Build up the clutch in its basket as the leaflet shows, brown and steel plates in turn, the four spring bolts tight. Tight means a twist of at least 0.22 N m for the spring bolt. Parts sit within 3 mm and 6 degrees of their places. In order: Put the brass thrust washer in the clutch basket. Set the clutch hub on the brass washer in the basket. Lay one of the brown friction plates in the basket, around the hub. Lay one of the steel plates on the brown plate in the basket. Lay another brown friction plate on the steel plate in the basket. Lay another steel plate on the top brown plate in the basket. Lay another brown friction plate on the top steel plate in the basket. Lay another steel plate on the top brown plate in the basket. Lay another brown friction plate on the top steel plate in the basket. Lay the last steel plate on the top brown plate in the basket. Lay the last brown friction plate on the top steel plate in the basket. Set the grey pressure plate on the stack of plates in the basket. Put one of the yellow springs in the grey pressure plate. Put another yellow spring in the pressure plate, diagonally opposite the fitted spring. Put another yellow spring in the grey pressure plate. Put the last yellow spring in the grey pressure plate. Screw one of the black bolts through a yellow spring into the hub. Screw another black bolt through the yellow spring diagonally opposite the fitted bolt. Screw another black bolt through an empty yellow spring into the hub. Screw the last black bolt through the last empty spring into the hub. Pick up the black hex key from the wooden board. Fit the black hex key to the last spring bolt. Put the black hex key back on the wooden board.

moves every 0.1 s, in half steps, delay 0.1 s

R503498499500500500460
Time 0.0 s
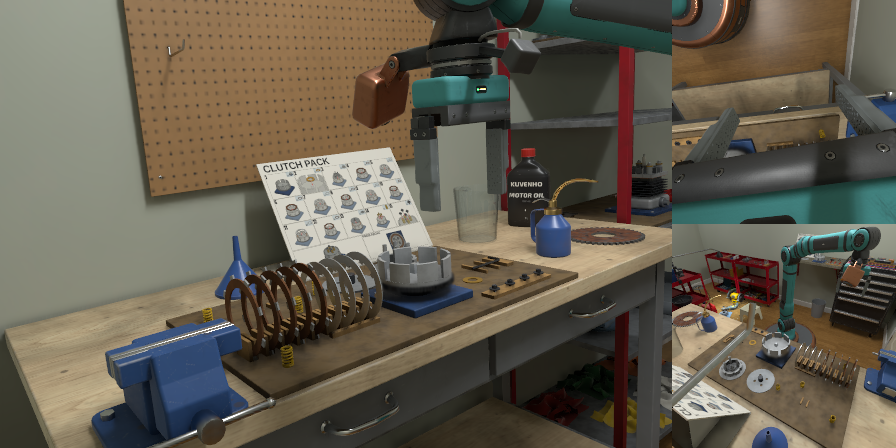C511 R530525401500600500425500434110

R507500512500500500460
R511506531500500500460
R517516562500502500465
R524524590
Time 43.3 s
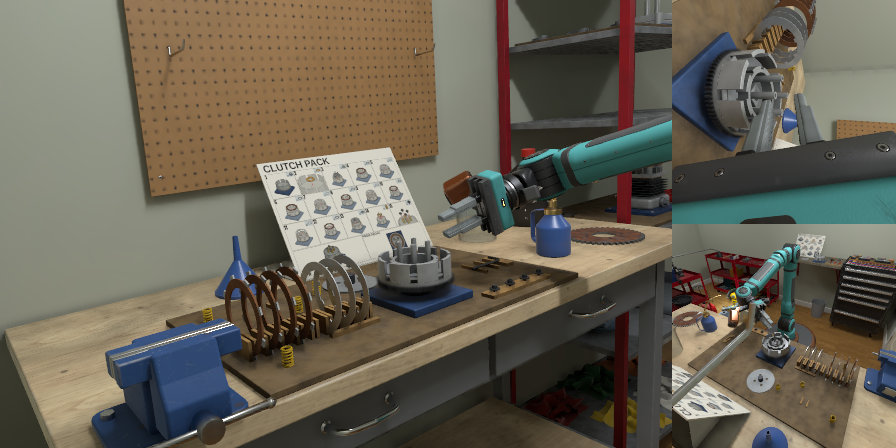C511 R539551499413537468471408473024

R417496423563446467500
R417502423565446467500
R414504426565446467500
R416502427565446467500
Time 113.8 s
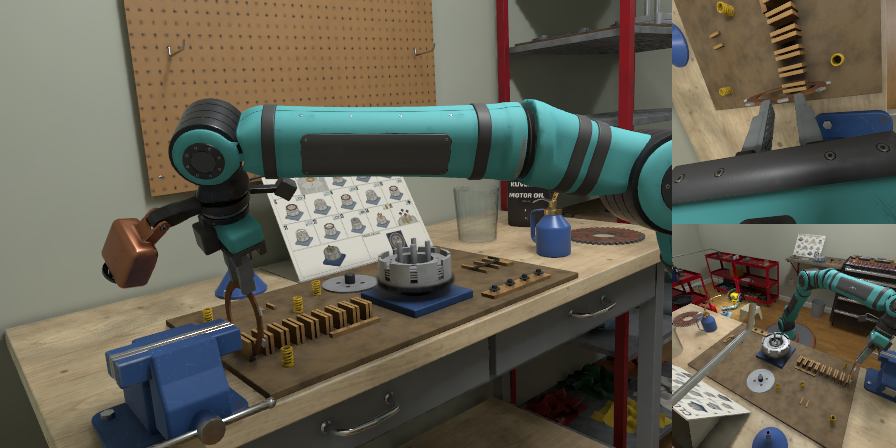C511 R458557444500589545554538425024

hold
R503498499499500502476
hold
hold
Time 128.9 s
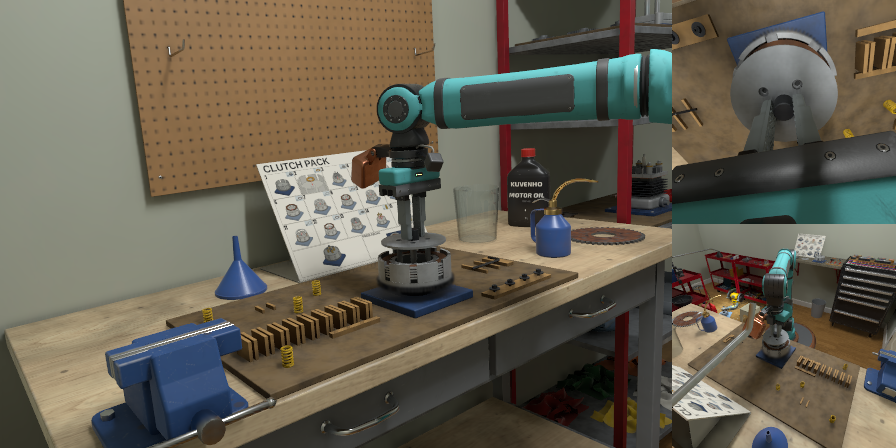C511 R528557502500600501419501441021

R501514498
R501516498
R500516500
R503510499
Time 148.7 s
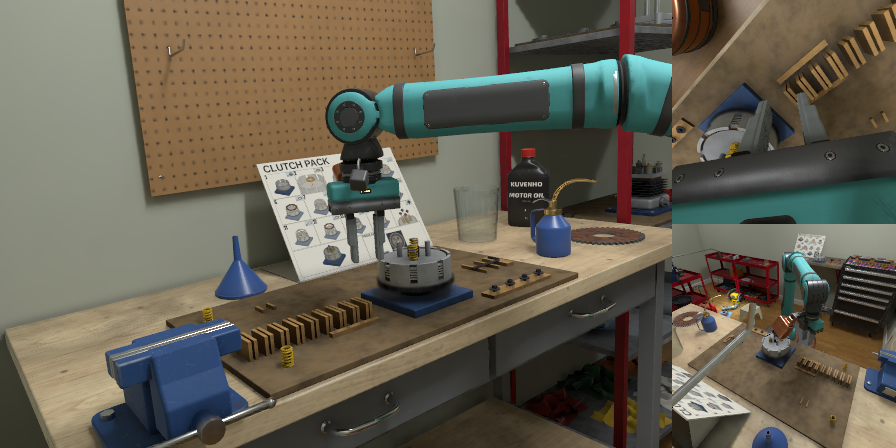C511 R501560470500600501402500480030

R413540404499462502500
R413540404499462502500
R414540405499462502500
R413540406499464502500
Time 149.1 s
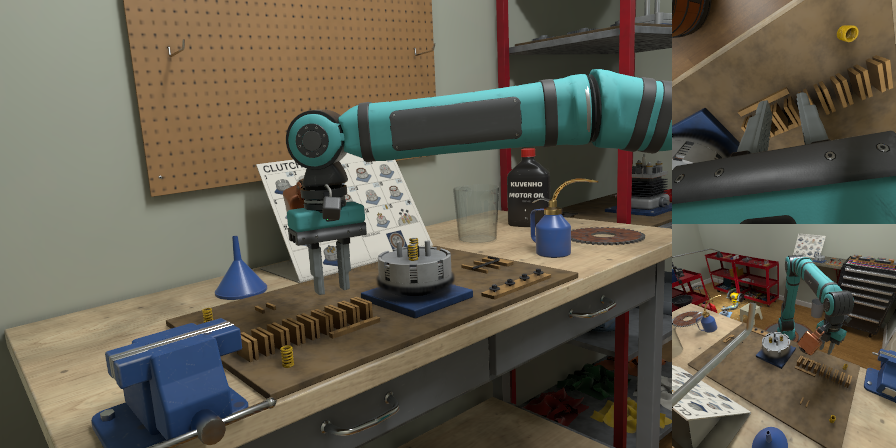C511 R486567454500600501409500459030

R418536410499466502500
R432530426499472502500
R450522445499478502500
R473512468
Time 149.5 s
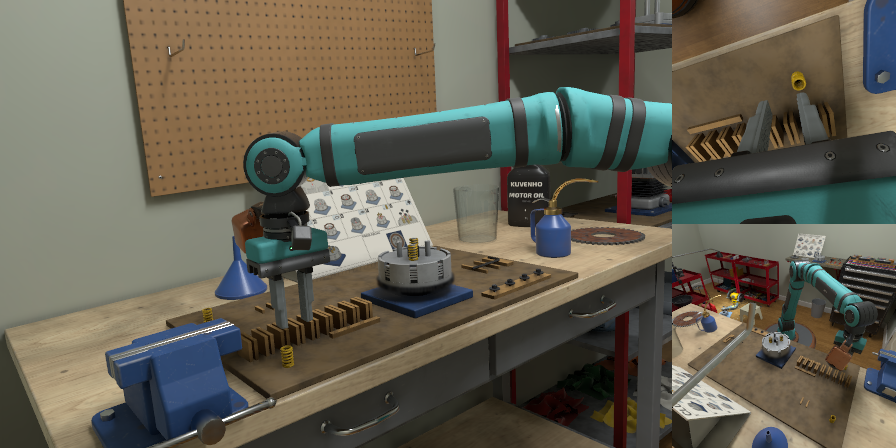C511 R475573442500600500417500445030

hold
R499500494498498499500
hold
R501498498
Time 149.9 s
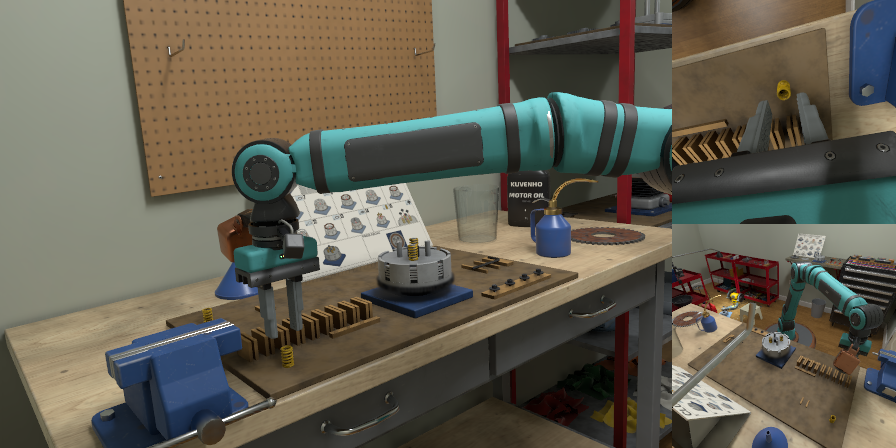C511 R472574439500600500419500441030

hold
hold
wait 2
R506514499
R506532499502500501500
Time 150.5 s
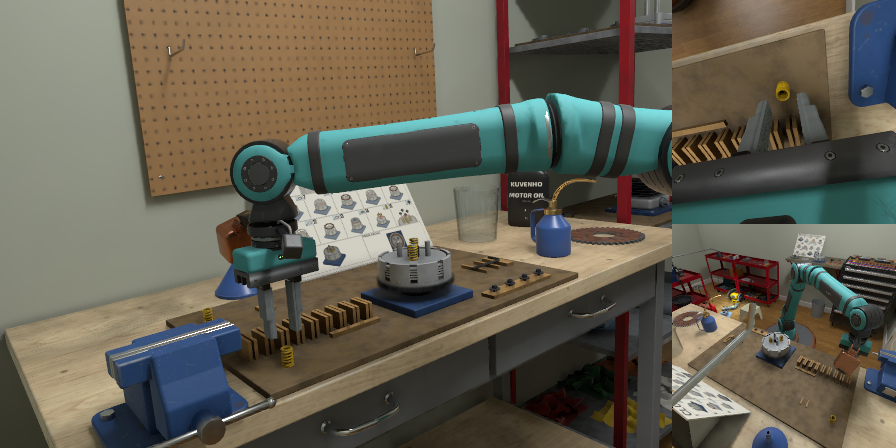C511 R472575439500600500419500441030

R506540499
R504536498
R504526498
R503516499
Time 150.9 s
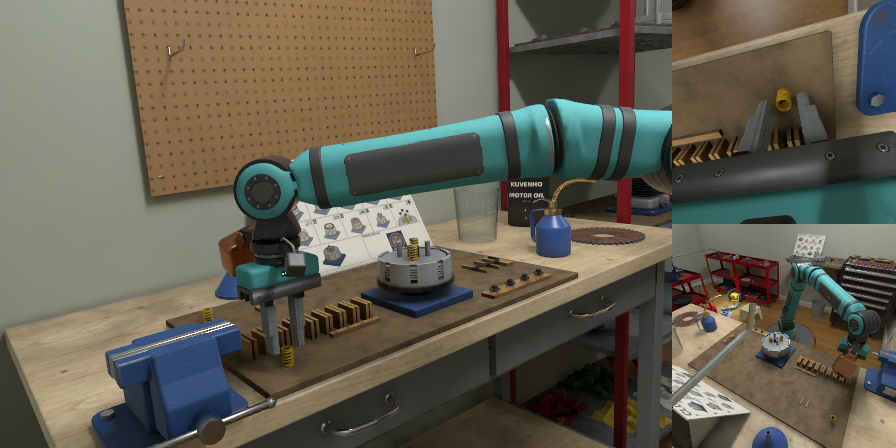C511 R472581439500600500419500441030

hold
hold
hold
R503498499500500500470
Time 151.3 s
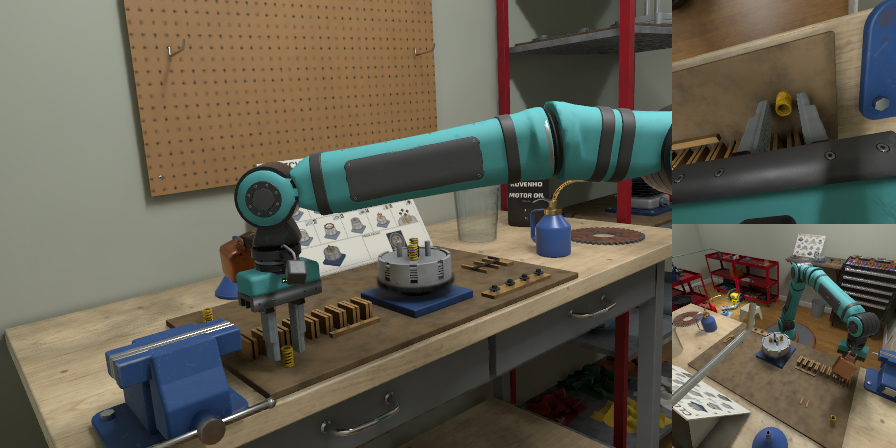C511 R472582439500600500419500441030

hold
hold
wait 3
R507478504499498502500
R514460514499494502500
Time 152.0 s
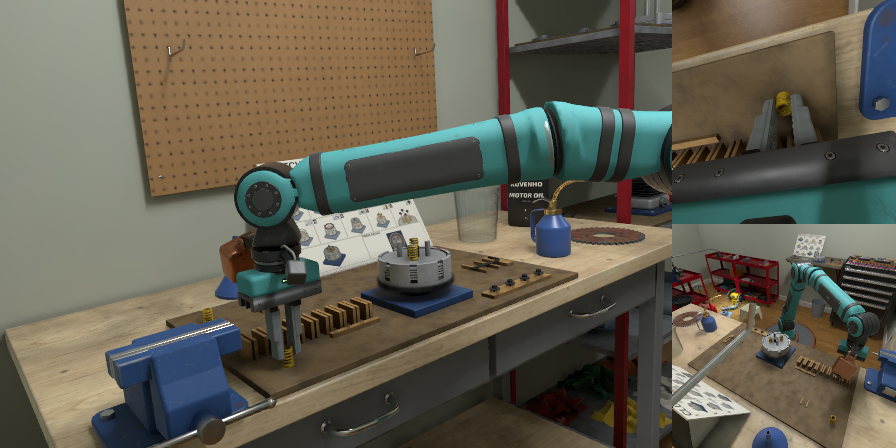C511 R472582439500600500419500441017

R534446542499486502500
R554444570500476500500
R571444593500470500500
R578444600500466500500
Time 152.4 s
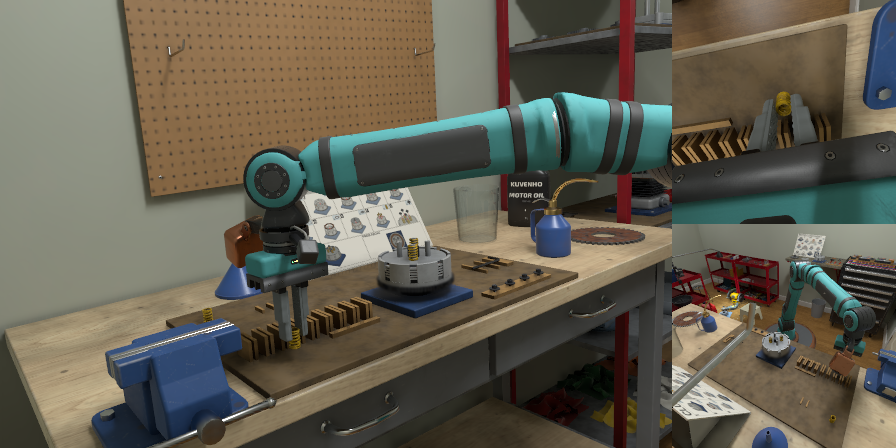C511 R478575446499600500425499434017

R580446604502464501500
R582448605502464501500
R582448605503464499500
R582448605501464498500
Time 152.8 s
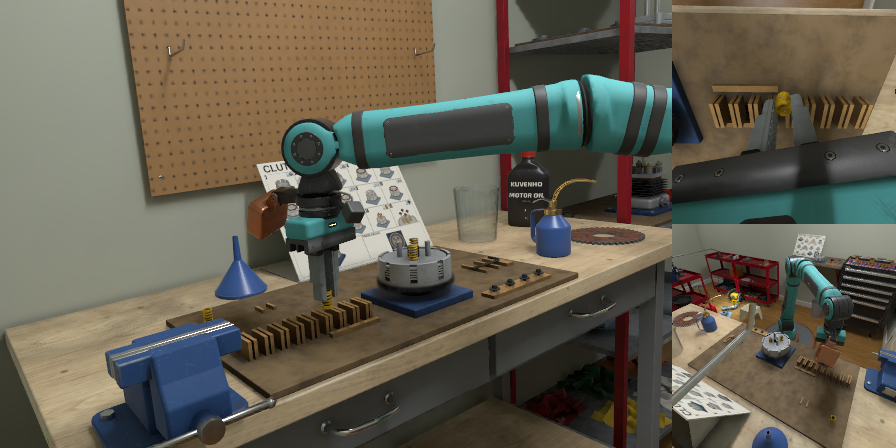C511 R489568461499600500438499422017

R582450605501462498500
R583448606500462500500
R582450607500464500500
R583448606502464501500
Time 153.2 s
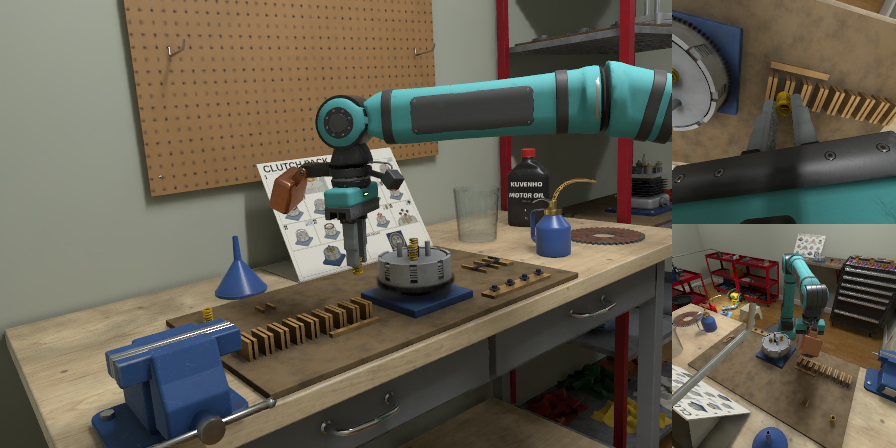C511 R502560478500600500456500410017

R582454605502464501500
R576460599502466501500
R562478580500472500500
R546496557501480498500
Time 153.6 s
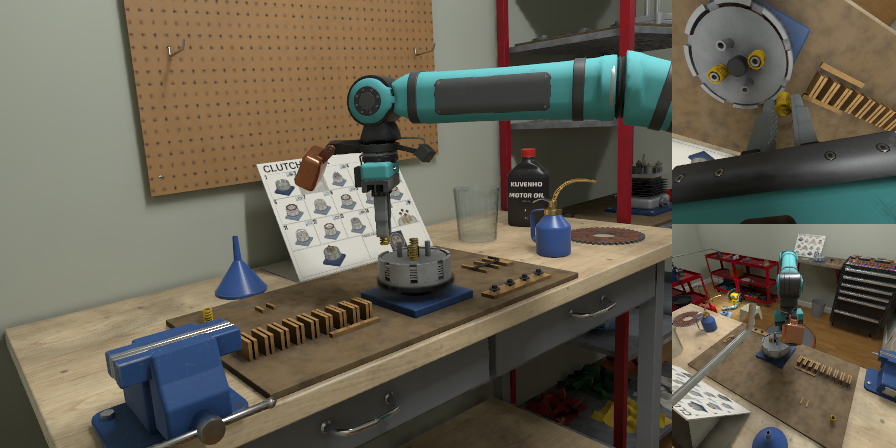C511 R516552495499600500475499403017

R527506532
hold
hold
hold
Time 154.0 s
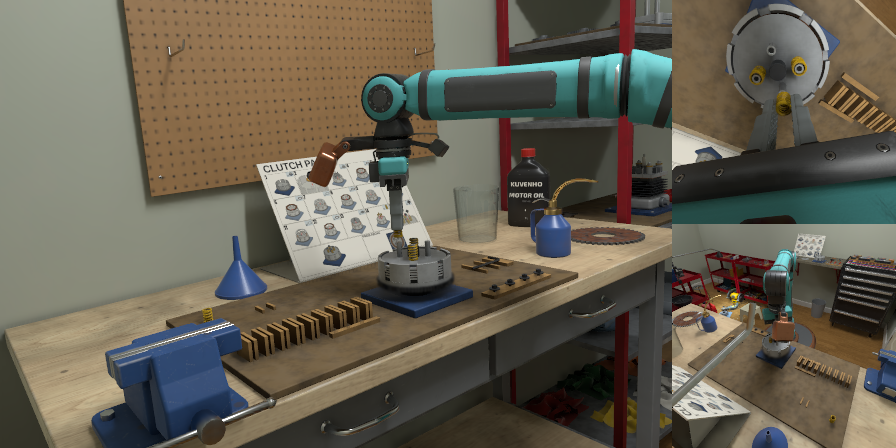C511 R521552503499600500484500401017

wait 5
R503500499
R503504499
R504508501
R504510501
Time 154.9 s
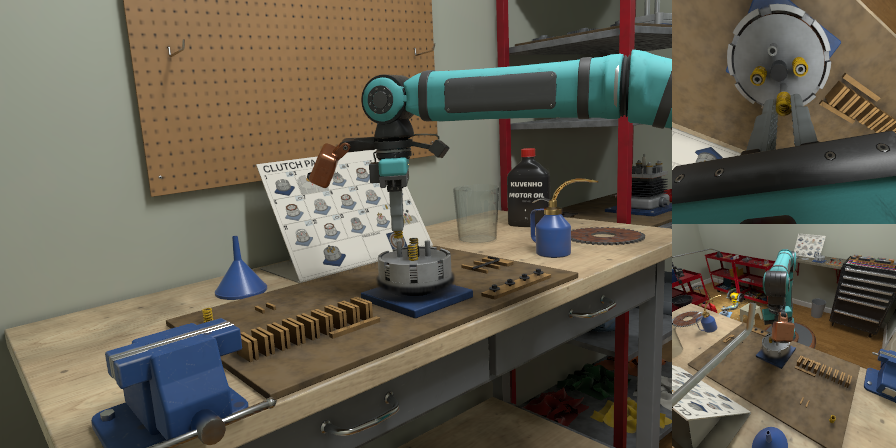C511 R521553503500600500484500401017

R504510501
R503510499
R502510501
R502510501
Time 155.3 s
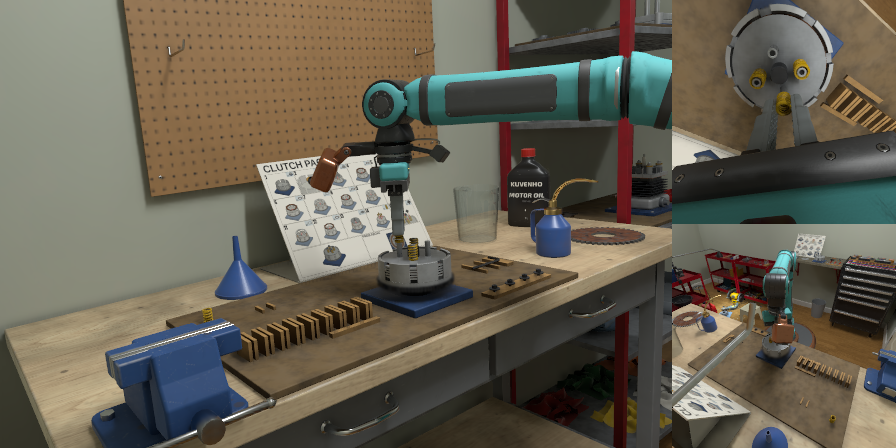C511 R521555503500600500484500401017

R503510499
R503512499
R503510499
R503510499
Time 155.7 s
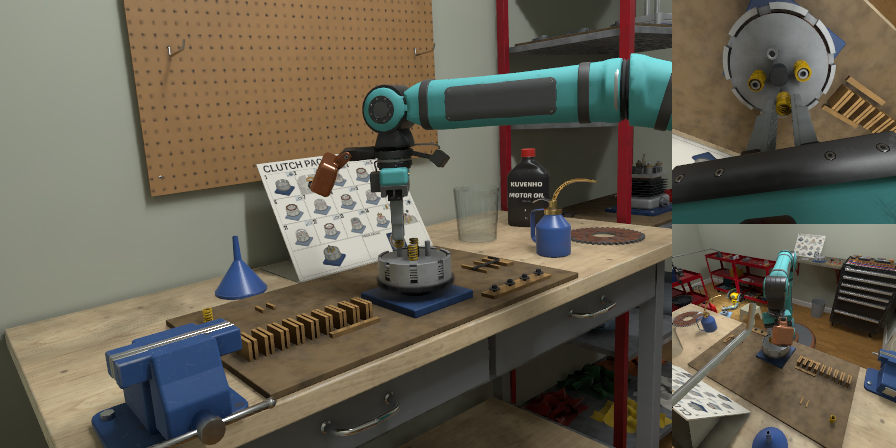C511 R521557503500600500484500401017

R503510499
R503510499
R503512499
R503512499
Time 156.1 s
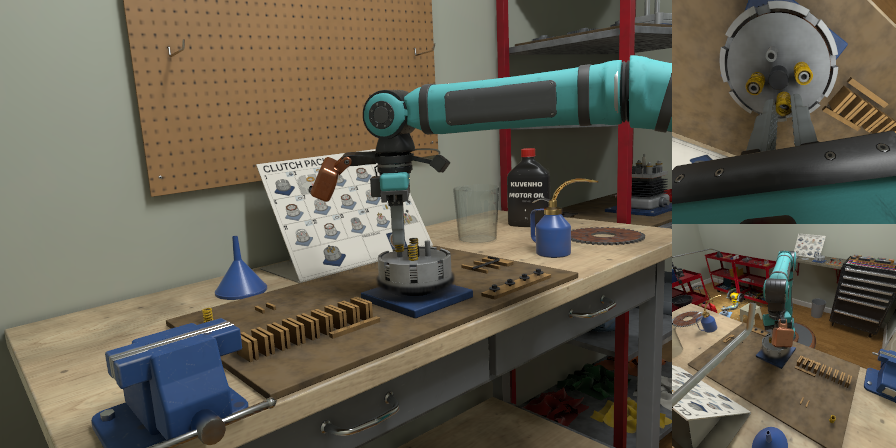C511 R521559503500600500484500401017

R503510499500500500510
R503504499500500500509
hold
hold
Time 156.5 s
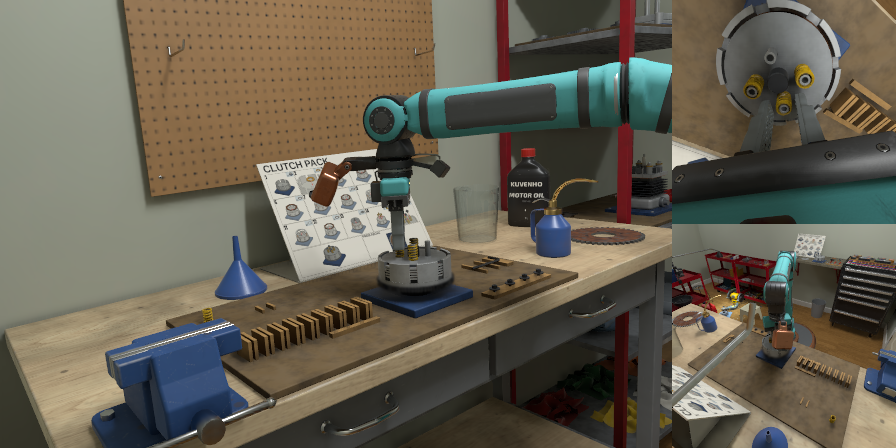C511 R521561503500600500484500401026

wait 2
R503476499
R497458498500500500504
R466456494
R428470488
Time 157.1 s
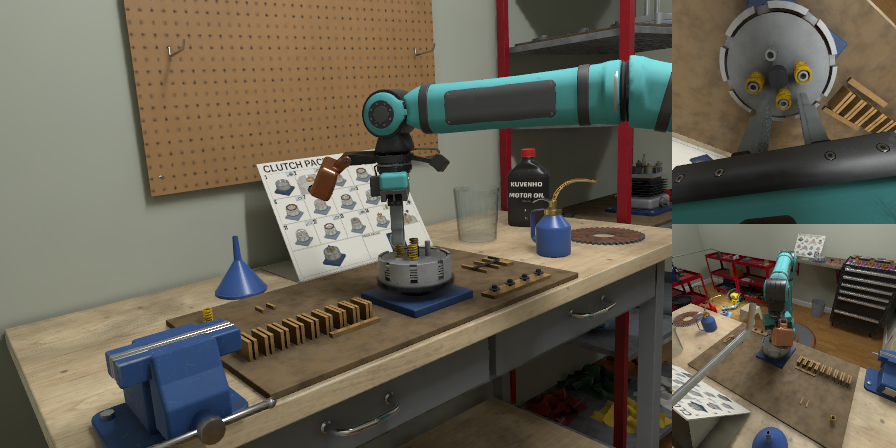C511 R521558503500600500484500401030

R396494484
R380510478
R374522476
R372526475
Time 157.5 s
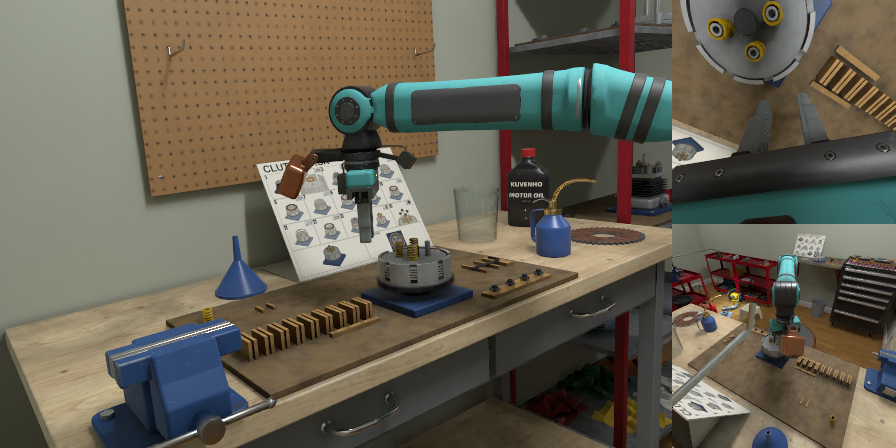C511 R501557500500600500484500401030

R371530477
R373530478
R373530478
R373530478499498502500
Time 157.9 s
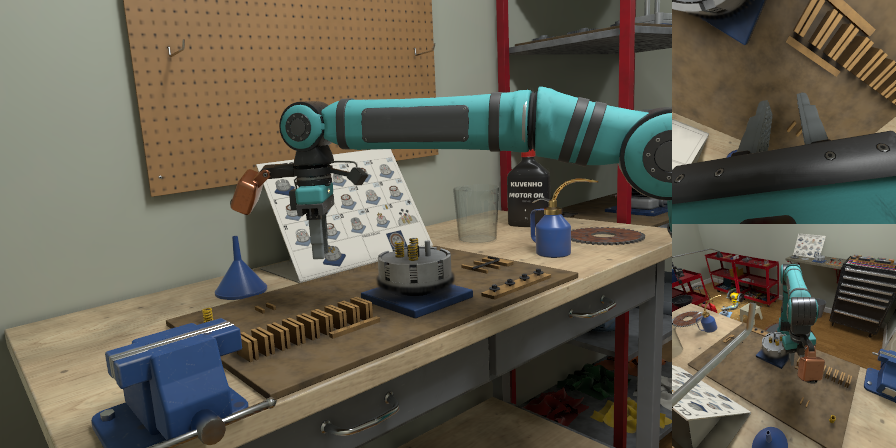C511 R480562497500600500484500401030

R373530478
R371530477
R373530478
R374530476
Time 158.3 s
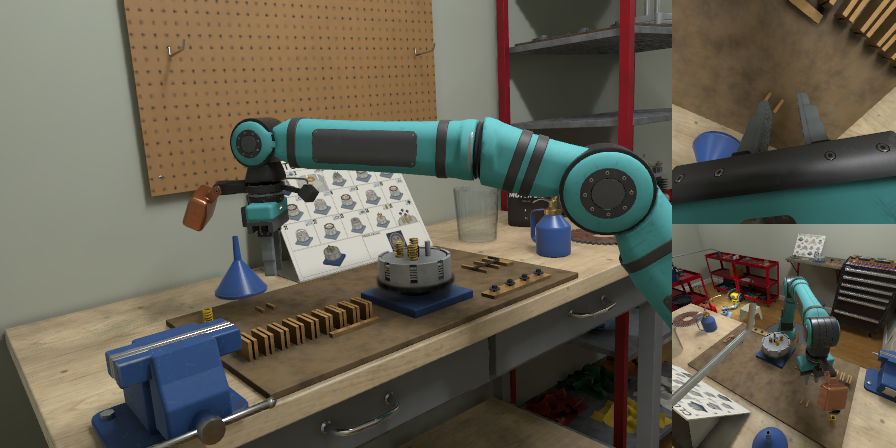C511 R461567494500600500485500401030

R377530479
R383528480
R406522483
R428516486
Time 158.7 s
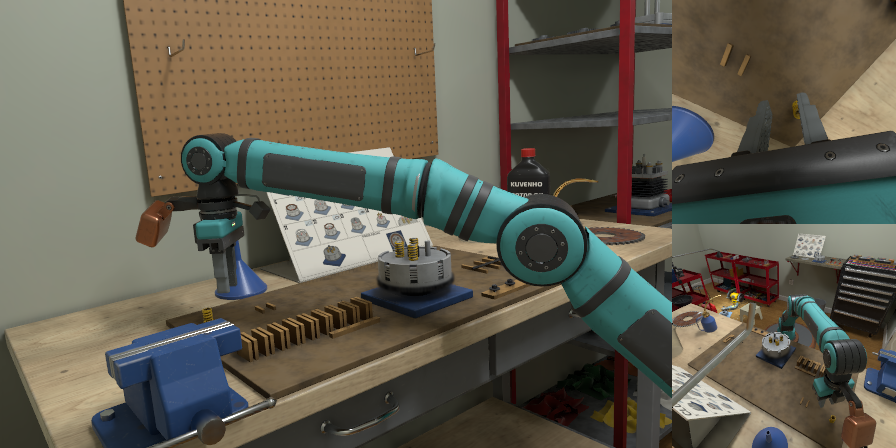C511 R440572491500600500485500401030

R459508492
hold
hold
hold
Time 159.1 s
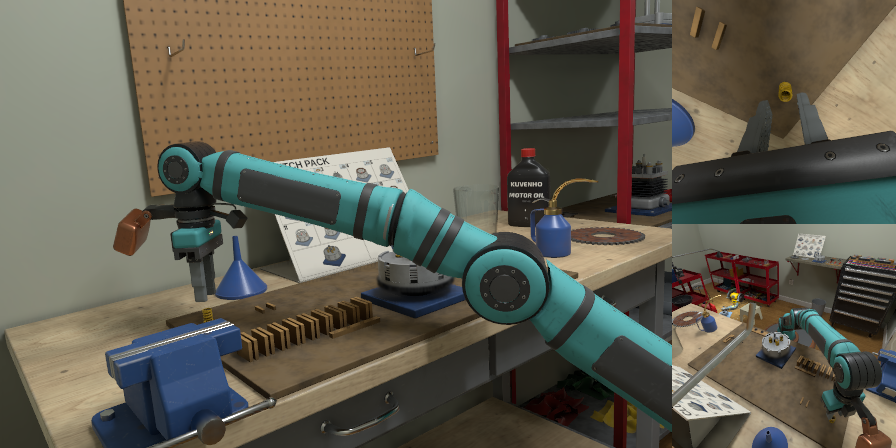C511 R432574489500600500485500401030

hold
R503498499
hold
hold
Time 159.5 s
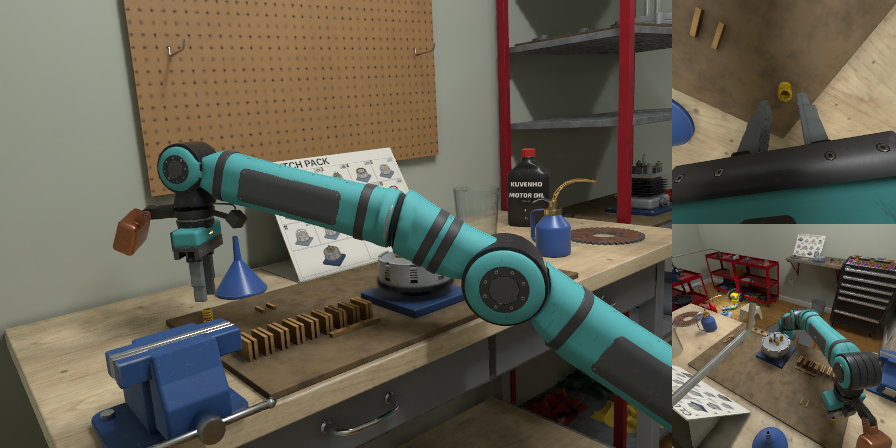C511 R432574489500600500485500401030

hold
R504516498
R504532498
R505540496
R506536499
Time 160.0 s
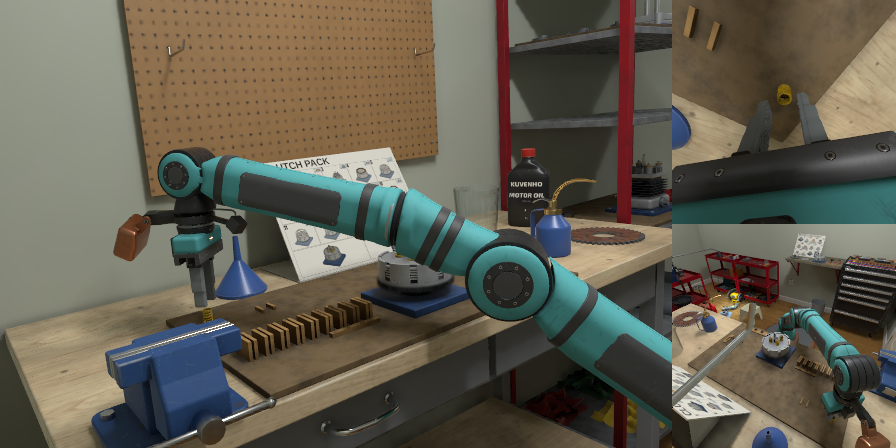C511 R432578489500600500485500401030

R504526498
R503518499
hold
hold
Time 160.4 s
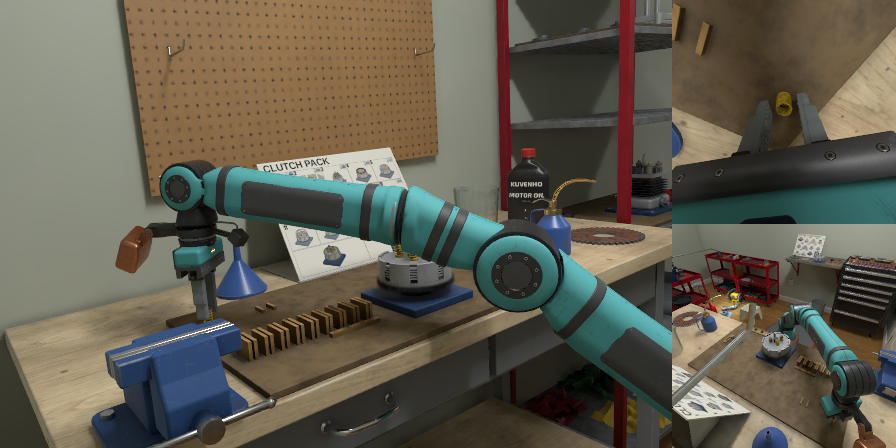C511 R432583489500600500485500401030

hold
R503496499500500500470
hold
hold
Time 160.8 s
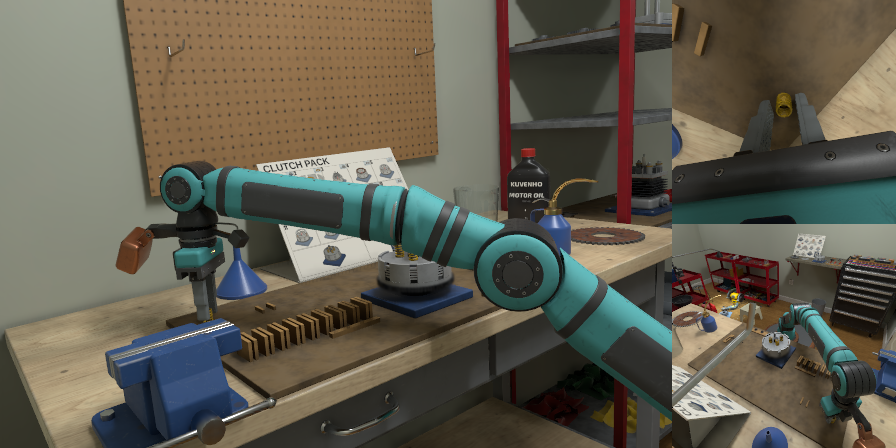C511 R432583489500600500485500401017

hold
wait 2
R510478499
R522462503
R556450506
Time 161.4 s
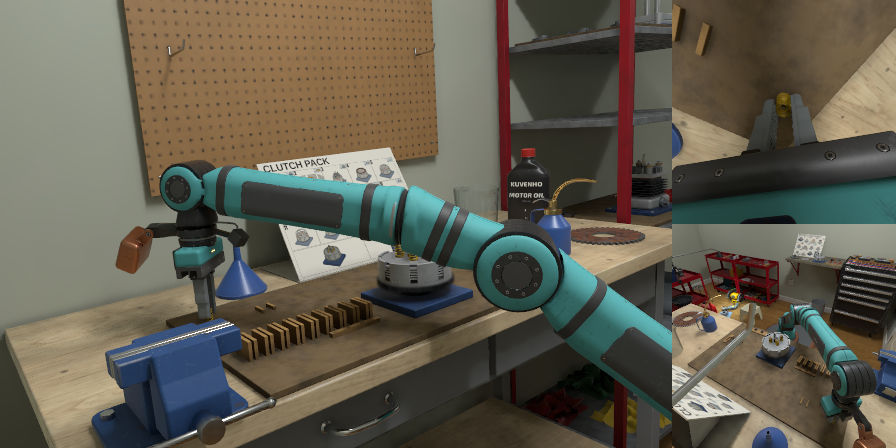C511 R433581489500600500485500401017

R590450512
R617452515
R630452517
R633454516
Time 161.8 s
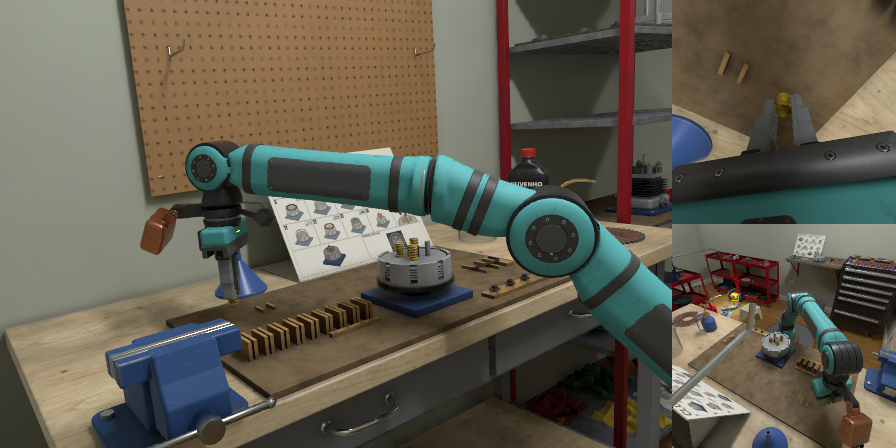C511 R449573491500600500485500401017

R634454515
R633452516
R635452518
R633452516501502498500
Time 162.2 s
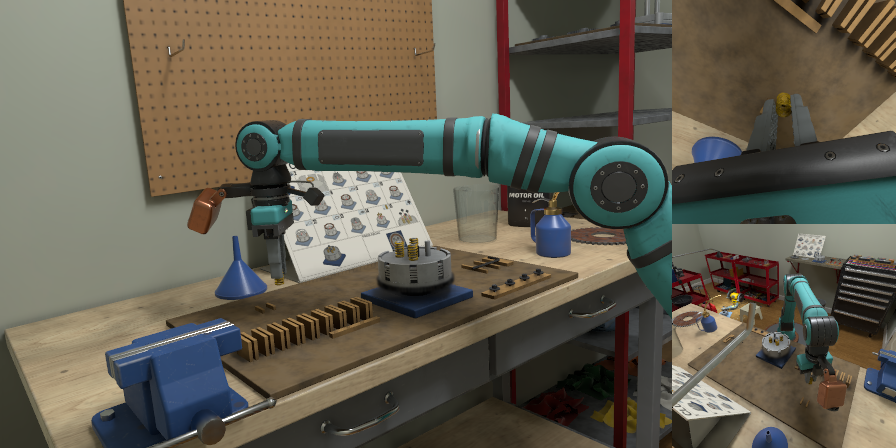C511 R468567493500600500485500401017

R633454516
R633454516
R633454516500500500500
R633452516
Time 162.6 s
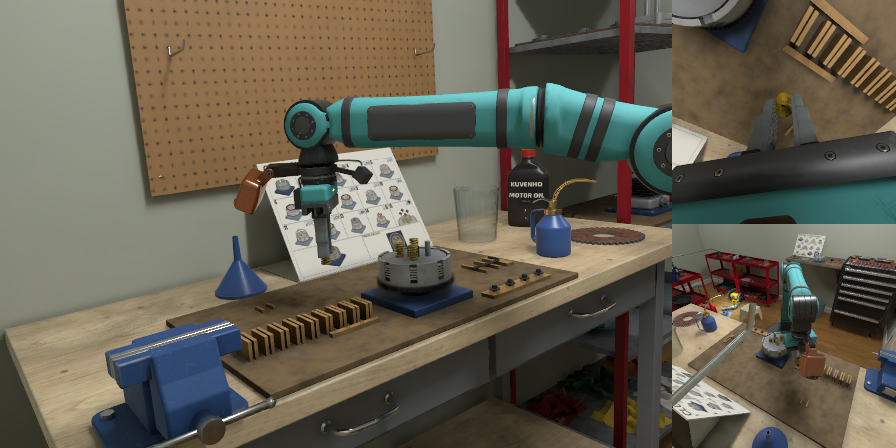C511 R493559496500600500484500401017

R634452515
R636458516
R636464516
R635476518
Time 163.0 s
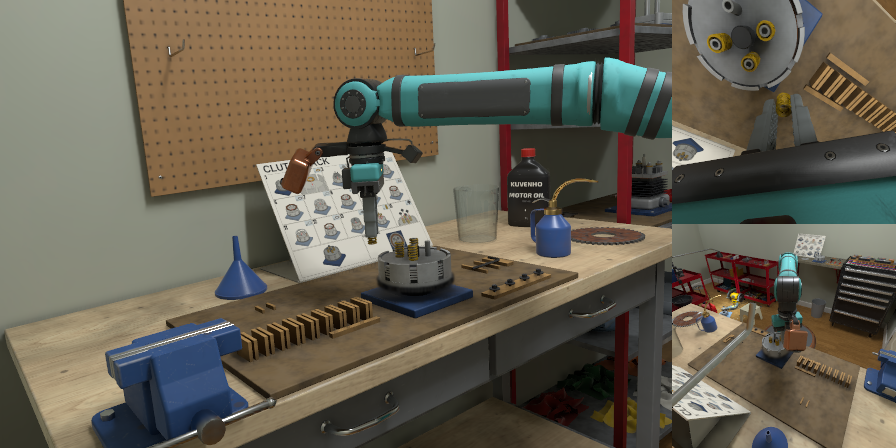C511 R512553498500600500484500401017

R629486516
R604500514
R574510508
R540510505
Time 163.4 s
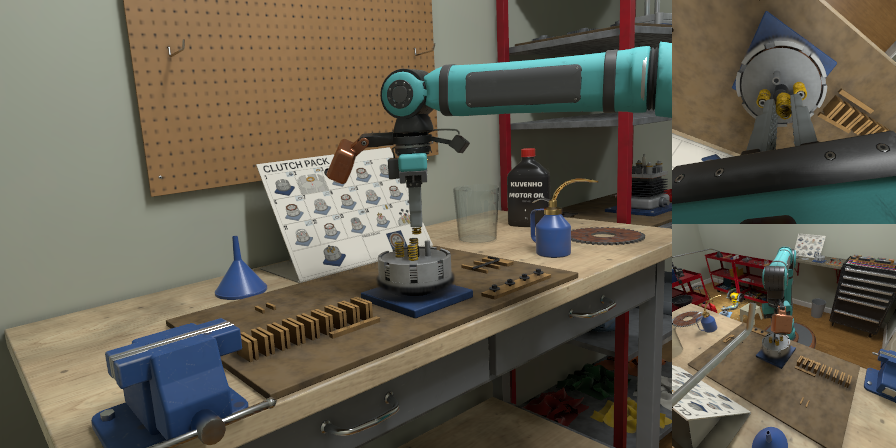C511 R531551500500600500484500401017

R519506501
hold
hold
hold
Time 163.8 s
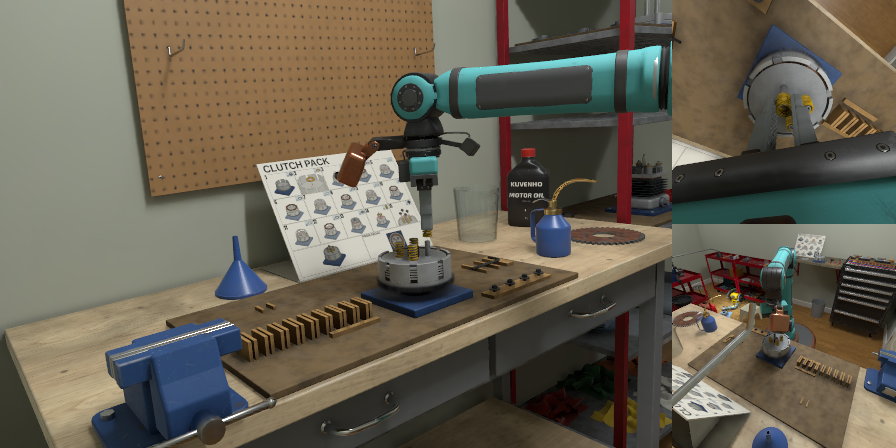C511 R534553501500600500484500401017

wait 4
R503500499
R502504501
R502508501
R502510501
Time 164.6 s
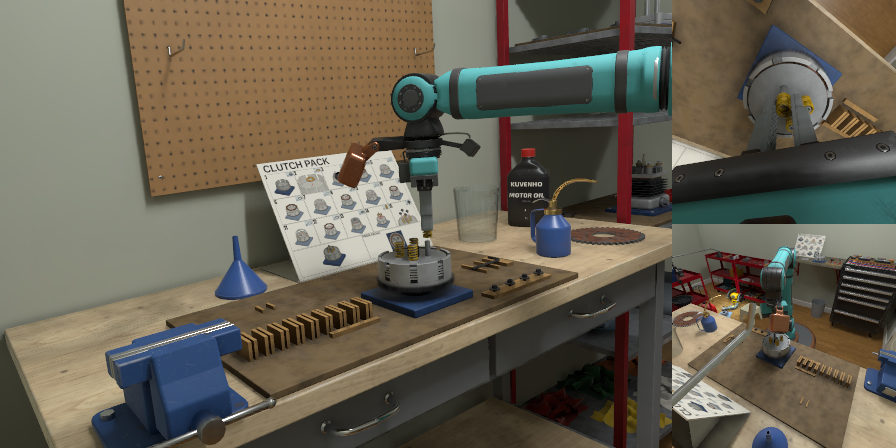C511 R534553501500600500484500401017

R503510499
R503510499
R503510499
R503512499
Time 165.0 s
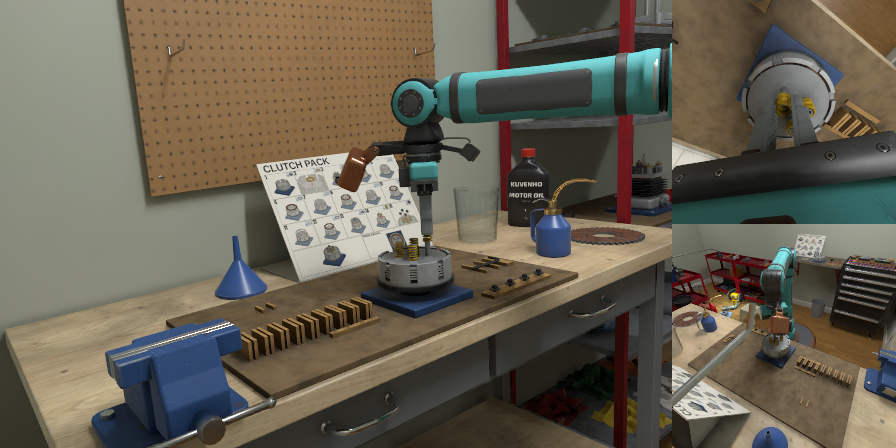C511 R534555501500600500484500401017

R503512499
R503510499
R503510499
R503510499
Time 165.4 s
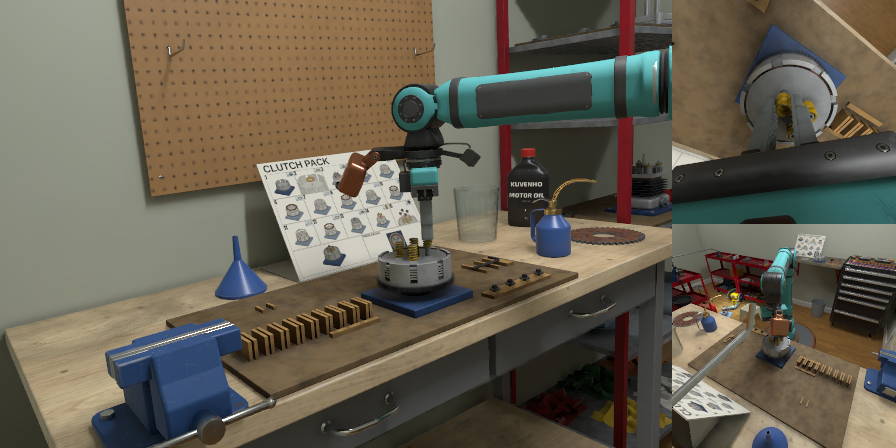C511 R534558501500600500484500401017

R503512499
R503512499
R503512499
R503510499
